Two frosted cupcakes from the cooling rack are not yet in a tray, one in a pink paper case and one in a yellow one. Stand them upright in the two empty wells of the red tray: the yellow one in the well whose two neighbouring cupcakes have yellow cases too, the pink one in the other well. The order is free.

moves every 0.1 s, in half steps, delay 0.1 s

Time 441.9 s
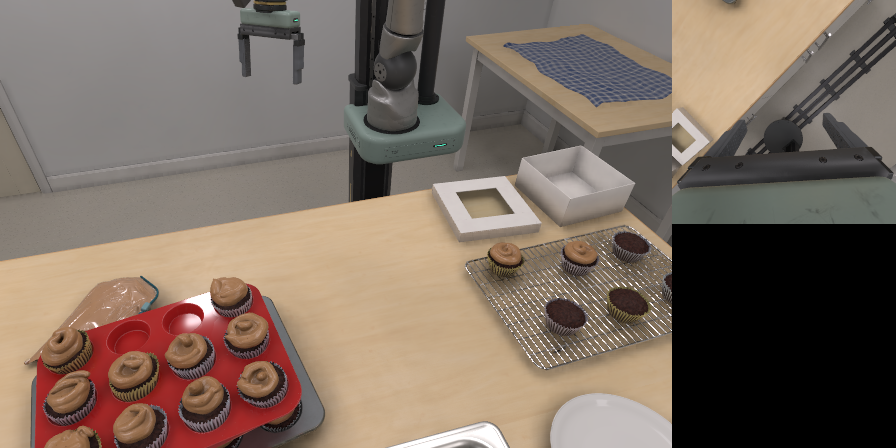C541 R463603492495598480409504541110e538537557

hold
B500497504
B500488515
B500477529
B499466542
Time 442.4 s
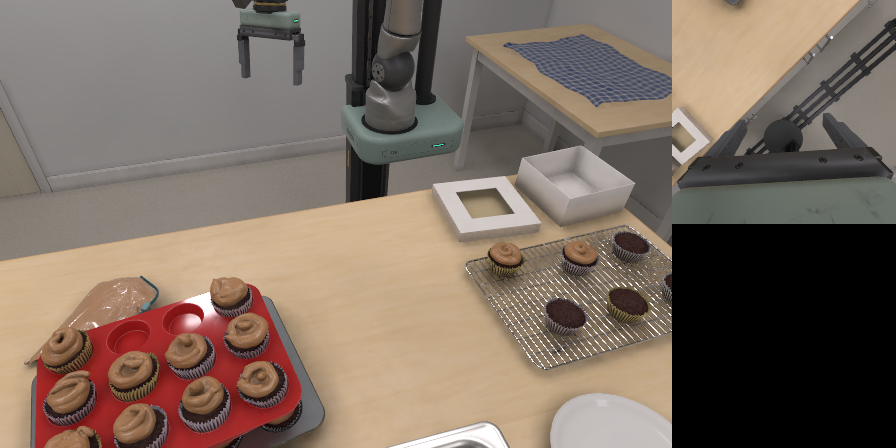C541 R463603489495598480408504538110e537537557

B498457554
B496449563
B493445568
B490444570
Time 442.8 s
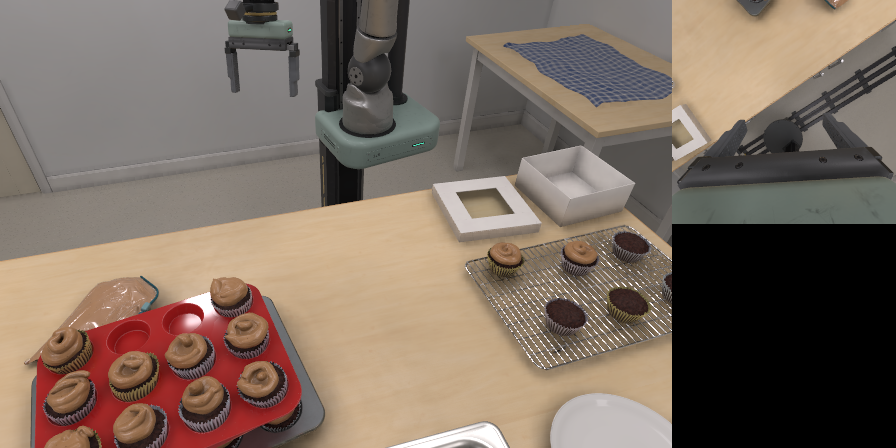C541 R461603474499598479402503522110e524537554

B487445570
B485449566
B484456559
B485464550
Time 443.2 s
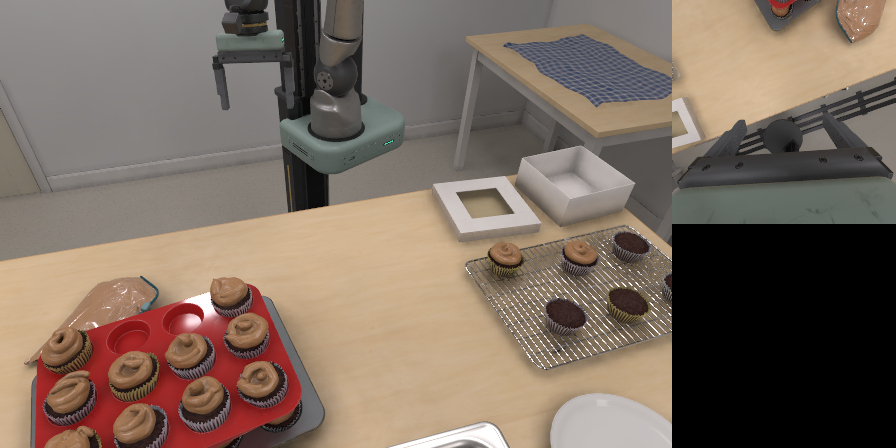C541 R460603459503598480400504501110e505537550

B487473538
B491483524
B497493510
hold
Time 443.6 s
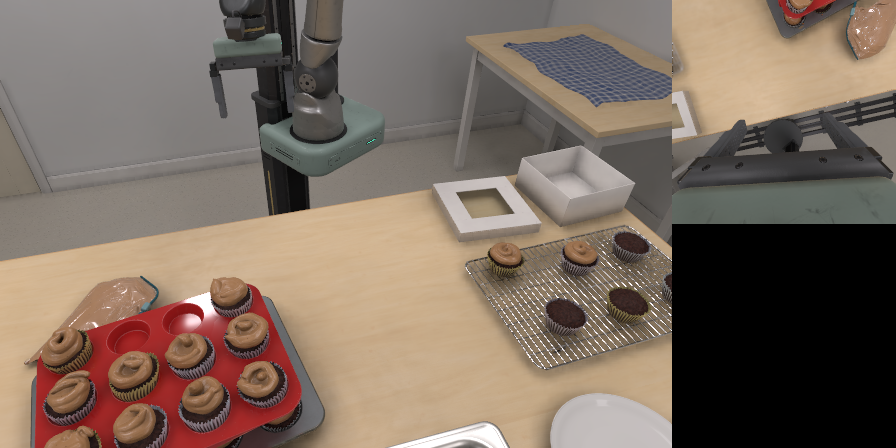C541 R461603454506598480401504490110e495537548

hold
hold
hold
hold
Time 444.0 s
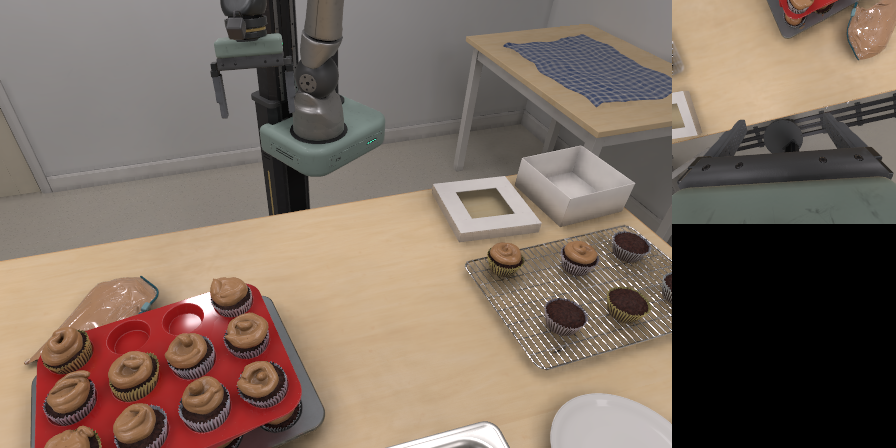C541 R461603454506598480401504491110e495537548

R528510494497496500500
R557522485493490500500
R577530481490484500500
R589534480488480499500
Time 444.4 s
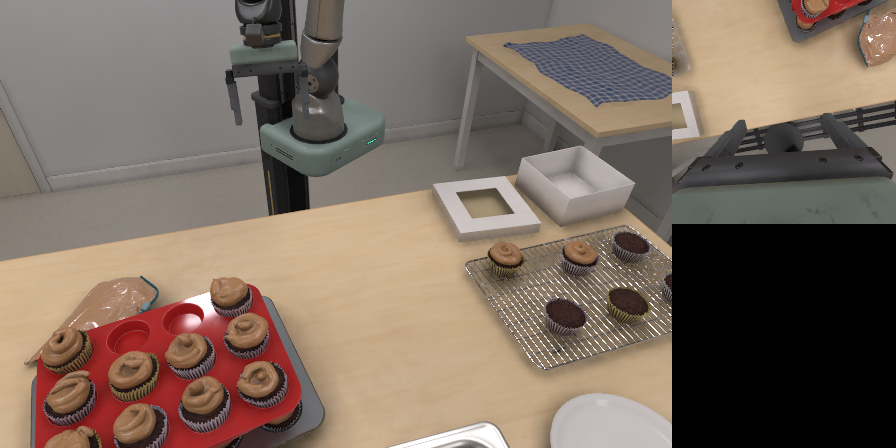C541 R469606452507597477401503485110e495537550

R598536477485478496500
R598536477484476495494
R597536476484472495500
R599536475482472494494
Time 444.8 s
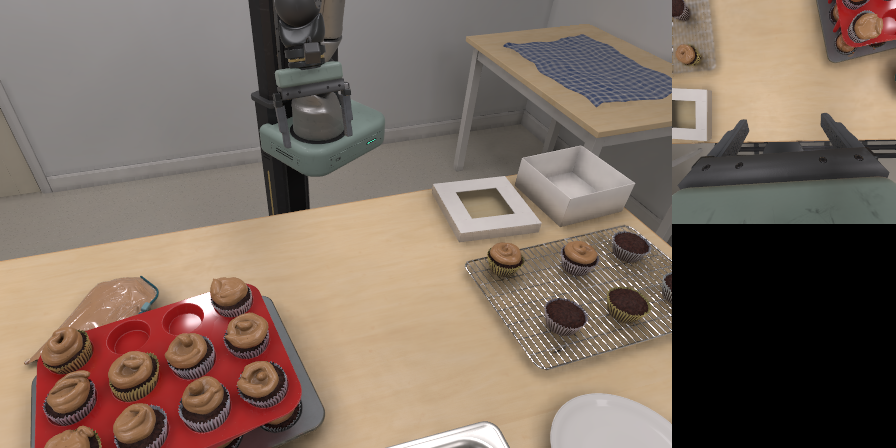C541 R491614447514594468406503467104e497537552

R599536475482472494500
R600536478480470493494
R599536475482470491500
R598536477483470489495
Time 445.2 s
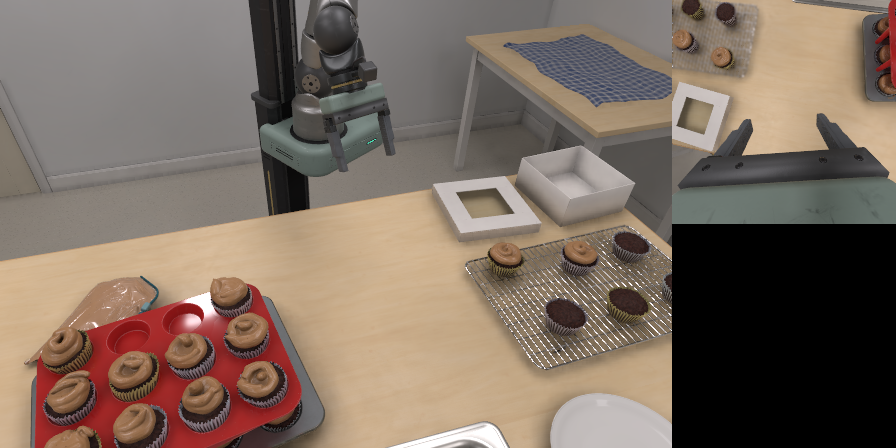C541 R513623442527588460416501446092e500538550

R599540475484470488500
R598540477485470486500
R597540476485472486500
R597542476487474487500
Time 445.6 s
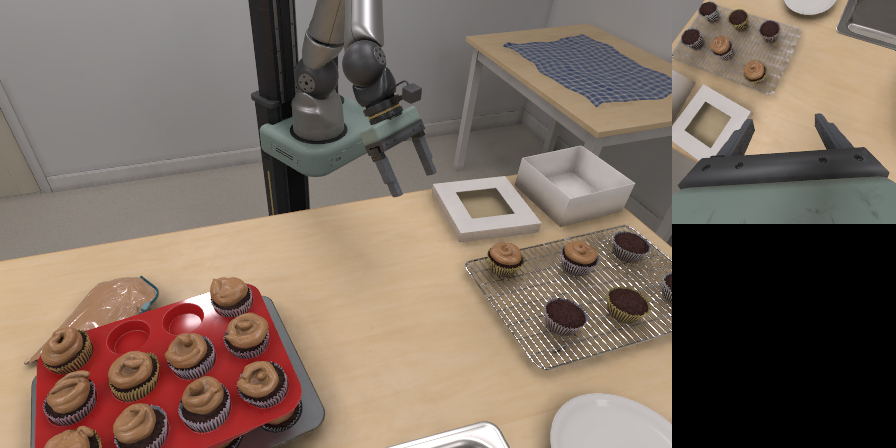C541 R535632437543580459430501429087e507541542

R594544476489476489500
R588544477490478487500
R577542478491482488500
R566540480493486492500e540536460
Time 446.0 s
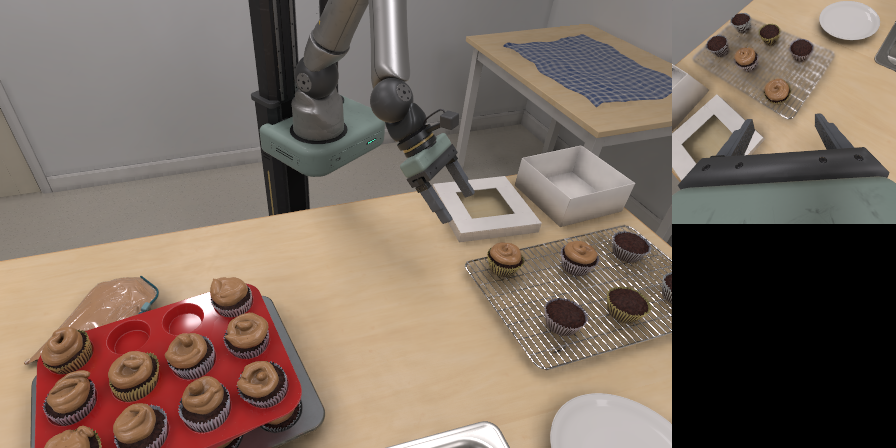C541 R556642432557573461443500418087e516548531

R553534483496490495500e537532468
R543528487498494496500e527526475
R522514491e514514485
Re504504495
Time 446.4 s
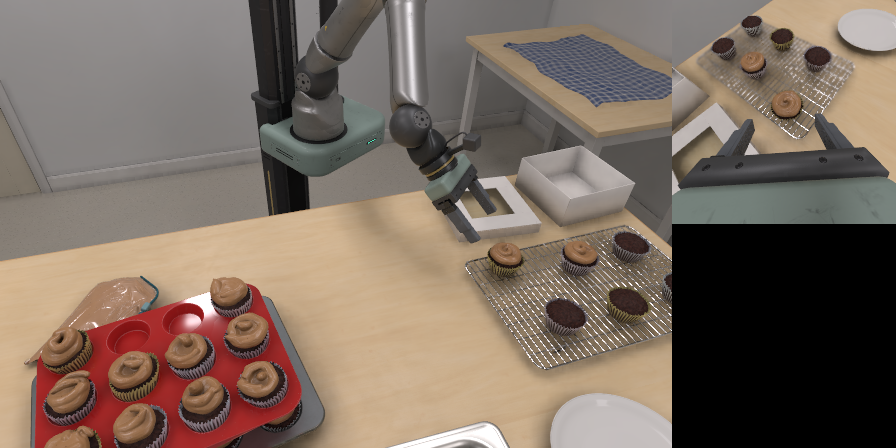C541 R566649429561570463449500414087e524555524

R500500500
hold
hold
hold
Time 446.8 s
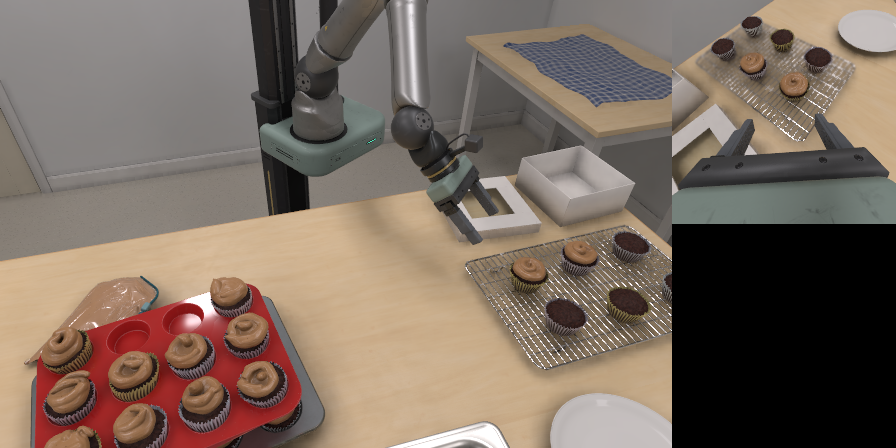C541 R567649428562570463449500414087e524555523

hold
R515500477
R531502453
R543508437
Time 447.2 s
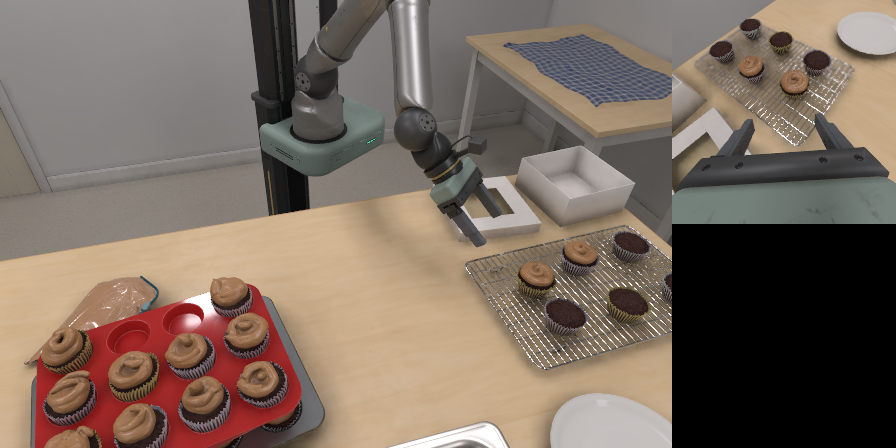C541 R569649425562570463449500414087e525556522

R548510434
R551522443
R548534457e531554466
R542538469498500499500e528548474
